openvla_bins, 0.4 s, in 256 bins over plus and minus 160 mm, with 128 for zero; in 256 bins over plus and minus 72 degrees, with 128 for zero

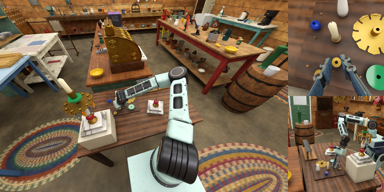R -219 101 860, -29 34 90, 78 -45 42, 27. Base. Camera 1522, 0 -67 -74

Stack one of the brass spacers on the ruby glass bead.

130 116 115 128 128 128 34 128 128 128
